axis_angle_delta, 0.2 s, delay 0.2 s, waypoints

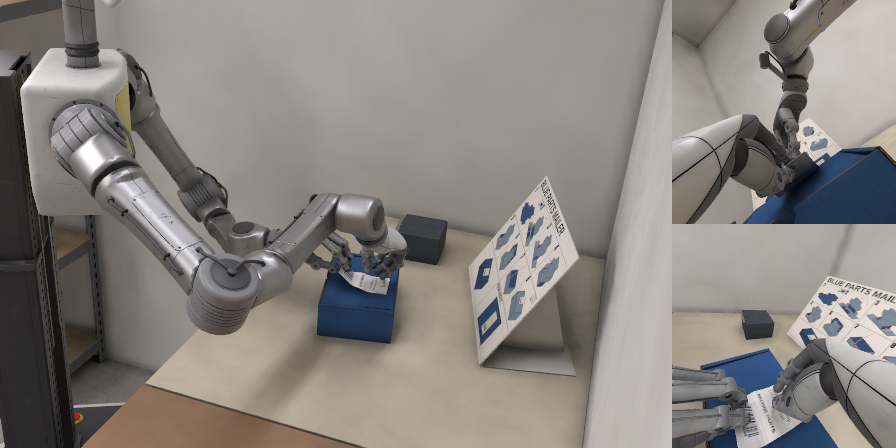R 640 -166 902, -15 35 -93, 92 40 0, 3, tips 17 41 134, 25 60 135, 7 60 135, -11 60 132. L 582 -138 890, 79 -32 -53, -49 20 -85, 0, tips 18 -45 133, 25 -56 134, 5 -55 133, -11 -49 129. Base. Camera 288 -1605 1696, 16 89 -43, 99 -16 5

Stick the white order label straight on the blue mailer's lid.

right position: 0.0 -0.1 0.0; gripper: 0.3; thumb: 0.0 0.0 0.0; index: 0.0 0.0 0.0; middle: 0.0 0.1 0.0; ring: 0.0 0.0 0.0
left position: 0.0 0.0 0.0; thumb: -0.2 -0.9 -0.4; index: 0.0 0.7 -0.2; middle: 0.0 0.4 -0.3; ring: 0.0 0.0 0.0
base: 0.0 0.0 0.0
